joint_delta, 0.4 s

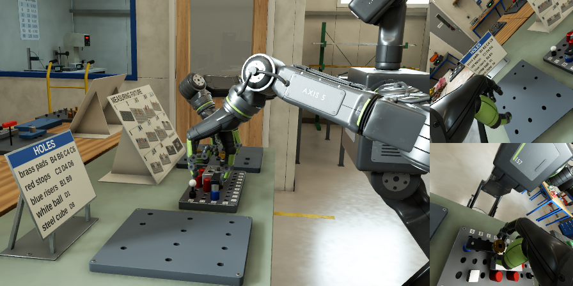R joints 89 16 -86 67 124 -105 -106, 450 -56 85, 0 1 -100, -95 31 0, 35, tips 16 22 125, 23 72 126, 7 72 125, -10 40 66, -21 39 59. L joints 83 89 -66 117 85 -70 20, 423 386 156, 0 0 -100, -99 17 0, 28, tips 15 -17 124, 15 -77 125, 6 -43 75, -10 -40 66, -22 -39 60. Torso joints 410. Base. Camera 296 1172 399, 14 -96 -22, -99 -15 2

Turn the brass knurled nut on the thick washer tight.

R613375305479467400010499t500499499i500500500m500499501r500500500l500500500 L500499501501500498502500t500500500i500499500m500500500r500500500l500500500 B500500500
